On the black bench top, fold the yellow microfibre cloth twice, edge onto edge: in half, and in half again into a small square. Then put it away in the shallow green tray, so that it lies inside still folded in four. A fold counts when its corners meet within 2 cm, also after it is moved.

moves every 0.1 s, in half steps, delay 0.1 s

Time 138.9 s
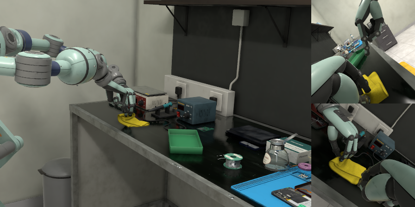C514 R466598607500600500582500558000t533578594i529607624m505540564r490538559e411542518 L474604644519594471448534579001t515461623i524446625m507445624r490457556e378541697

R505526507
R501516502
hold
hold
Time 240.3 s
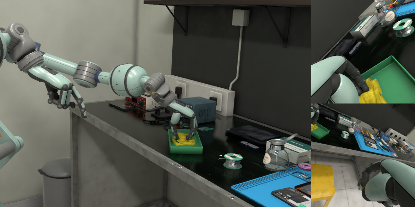C514 R438568490500600500599500488000t533578594i529609621m505540564r490538559e364529425 L529606576505600500400505496026t513479624i521439625m504438625r490460565e432560624

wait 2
L494496500
L494492500
L494486502e508482477
L494478502e507480480
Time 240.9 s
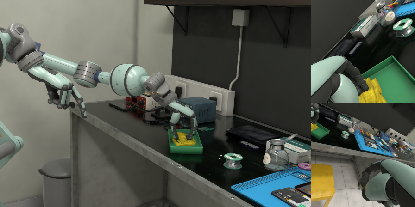C514 R438568490500600500599500488000t533578594i529609621m505540564r490538559e364529425 L529605576505600500400505495027t513479624i521437625m504437625r490460565e432560624

L494466507
L489464511
L487458516
L487458516
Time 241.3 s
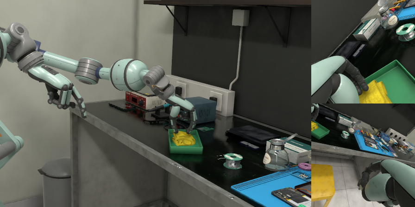C514 R438568490500600500599500488000t533578594i529609621m505540564r490538559e364529425 L528598578505600500400505495027t513479624i521437625m504437625r490460565e432557628

L489466515
L491478510
L493488505
L494494502
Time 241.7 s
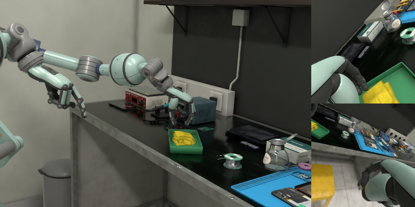C514 R438568490500600500599500488000t533578594i529609621m505540564r490538559e364529425 L527593581505600500400505496027t513479624i521437625m504437625r490460565e432556631

hold
hold
L486498504500500496500
L474498504501500491500
L456500509500500485500
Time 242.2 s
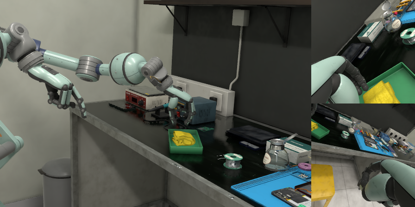C514 R438568489500600500599500488000t533578594i529609621m505540564r490538559e364529425 L526593581507600501400507496027t513479624i521437625m504437625r490460565e431557634

L442498511501500480500
L430500514501500476500
L427498513501500476500
L427500513501500476500e472522546
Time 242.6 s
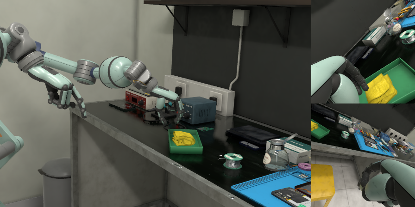C514 R438568490500600500599500488000t533578594i529609621m505540564r490538559e364529425 L514593583522597501403522496027t513479624i521437625m504437625r490460565e424564648

L434498512500500478500
L450500510499500483500
L466500506500500489500
L482500503
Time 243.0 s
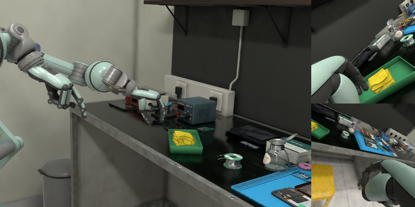C514 R438567490500600500599500488000t533578594i529609621m505540564r490538559e364529425 L503593585536593501407536496027t513479624i521437625m504437625r490460565e418567656

hold
hold
L510498498500500504500t502497500i503499500m502499500r500500501
L524498495500500511500t502493500
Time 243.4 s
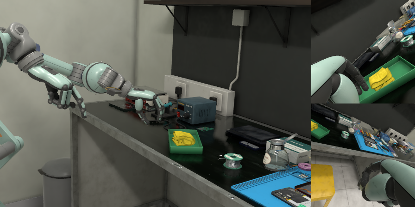C514 R438568490500600500599500488000t533578594i529609621m505540564r490538559e364529425 L502593585537593501407537496027t513479624i521437625m504437625r490460565e419567656

L545500488501500517500i502499500
L562502483499498524500t500495500
L572502481499498529500t500497500i500502500m500502500
L572504481498498531500t501488497i499507499m500507498r500499498
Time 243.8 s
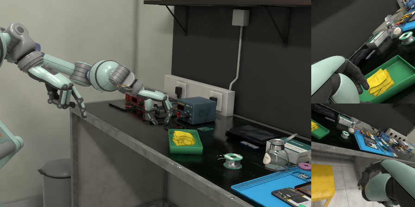C514 R438568490500600500599500488000t533578594i529609621m505540564r490538559e364529425 L512594583523597501403523495021t515472624i524436625m506436625r490460566e426563645

L563510485497498525500t500499500i500499500m500501500r500500501
L552516489499500518500i500497501m500498501r500500501
L536522494500500511500i500496501m500496501
L523526497500500506500
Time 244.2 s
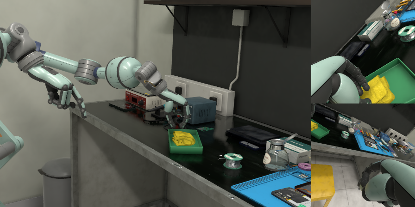C514 R438568490500600500599500488000t533578594i529609621m505540564r490538559e364529425 L525597580505600500400505494017t515469624i524436626m506437625r490460566e432558630

L508528499
L500526500e505498465
L496524502
L496518502
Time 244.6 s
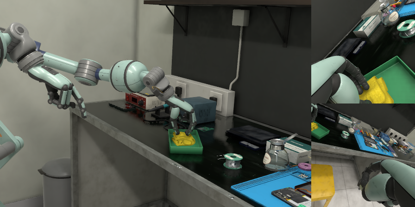C514 R438567490500600500599500488000t533578594i529609621m505540564r490538559e364529425 L528603579503600501400503494019t515470624i523436626m506436625r490460566e432559627

L494516500
L494510500
hold
hold
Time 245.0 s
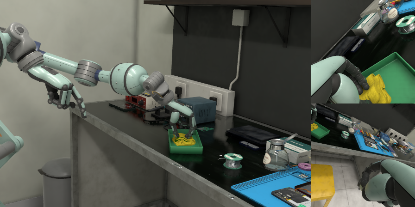C514 R438568490500600500599500488000t533578594i529609621m505540564r490538559e364529425 L528606579504600500400504494019t515470624i523436626m506436625r490460566e432560627

hold
Lt500499501i500502500m500501501
Lt500496500i500506499m500504500
Lt500496500i500506500m500505500
Lt500495500i500505500m500506500
Lt500495500i500505500m500505500
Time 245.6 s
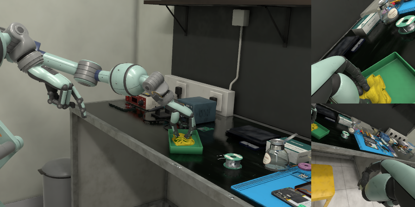C514 R438568490500600500599500488000t533578594i529609621m505540564r490538559e364529425 L528606579504600500400504494013t515468625i524440626m506440625r490460566e431560627

Lt500494500i500507500m500506500
Lt500493499i500507499m500507499
Lt500497499i500508499m500507499
Li499507499m500508499
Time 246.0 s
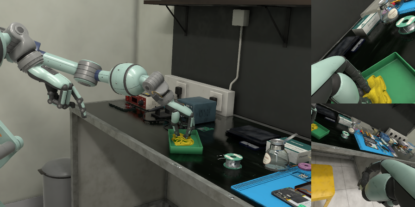C514 R438567490500600500599500488000t533578594i529609621m505540564r490538559e364529425 L528606579504600500400504494008t515467626i524445626m507444627r490460566e432560627

Lt501489497i498506498m499504498r500500499
Lt501482495i498507497m499506496r500500497
Lt502477493i498508496m499508495
Lr500500497
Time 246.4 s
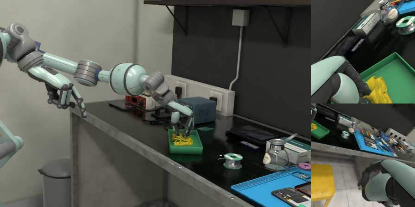C514 R438568490500600500599500488000t533578594i529609621m505540564r490538559e364529425 L528606579504600500400504494004t514467625i524450626m507446626r490460564e432560627

Li498506497r500500497
Li498506497
Lr500500497
hold
L494500502r500499497
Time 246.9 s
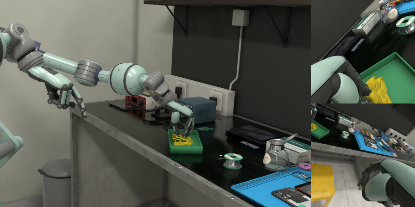C514 R438567490500600500599500488000t533578594i529609621m505540564r490538559e364529425 L528606579504600500400504494003t513466625i523450625m507447625r490460560e432560627

L496496502
L496488502r500499498
L496480500r500499498
L498472501
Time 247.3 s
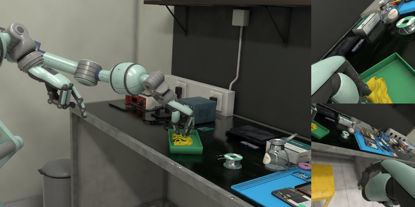C514 R438568490500600500599500488000t533578594i529609621m505540564r490538559e364529425 L528604579504600500400504494002t513466625i523451625m507448625r490458557e432559627

L500468500r500499499
L501470502
L503472501m499507497
L502478499
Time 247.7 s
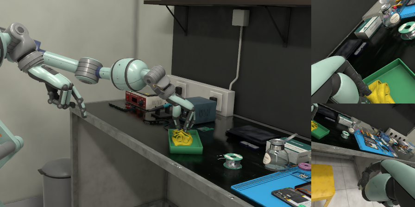C514 R438568490500600500599500488000t533578594i529609621m505540564r490538559e364529425 L529599579504600500400504494002t513466625i523451625m507448625r490457556e433556626

L500484500
L496490502
hold
hold
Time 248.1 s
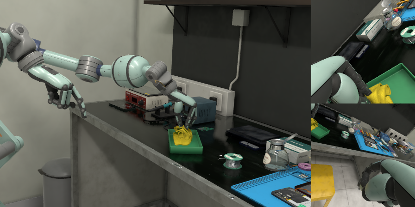C514 R438568490500600500599500488000t533578594i529609621m505540564r490538559e364529425 L530596579504600500400504494002t513466625i523451625m507448625r490457556e433555626

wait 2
Lt503483494i500501499m499504497r500500501
Lt503495498i501492501m499493500r500501505
Lt502509499i501482501m500483500r500502508
Lt502514499i500482500m500481500r500500507
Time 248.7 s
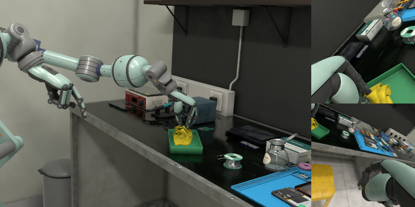C514 R438568490500600500599500488000t533578594i529609621m505540564r490538559e364529425 L530596579504600500400504494008t514465624i524444627m506441625r490459561e433555626

Lt501515500i499482499m500486500r500501505
Lt500507500i500490499m500494500r500501503
hold
hold
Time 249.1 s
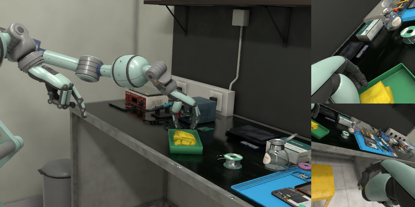C514 R438568490500600500599500488000t533578594i529609621m505540564r490538559e364529425 L530596579504600500400504494037t515479624i524427626m507427625r490460566e433555626

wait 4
L494496500
L494494500
L494494502
L493492503
L487492505
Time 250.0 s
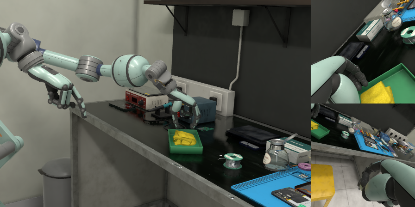C514 R438568490500600500599500488000t533578594i529609621m505540564r490538559e364529425 L530596579504600501400504494037t515479624i524427626m507427625r490460566e433555626

L486490508
L486490508
L487492505
L491494504
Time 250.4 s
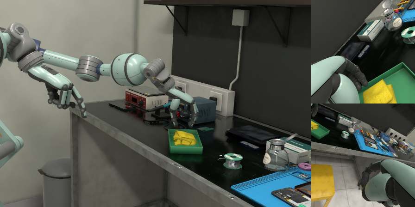C514 R438568490500600500599500488000t533578594i529609621m505540564r490538559e364529425 L528594581504600500400504494037t515479624i524427626m507427625r490460566e433555629

L494496500
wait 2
Li500501500
L497502499t500496500i500505500m500504500
L499508498500498500500t500495500i500506500m500505500
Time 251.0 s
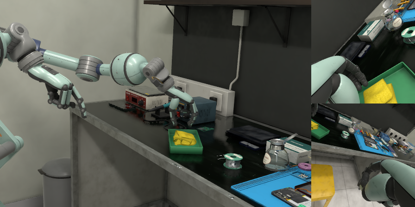C514 R438568490500600500599500488000t533578594i529609621m505540564r490538559e364529425 L527594581504600500400504494036t515479624i524428626m507427625r490460566e433555629

L501514497i500506500m500505500
L503520497500496500500t500496500i500506500m500505500
L503524497500496500500t500496500m500505500
L502526495500496500500
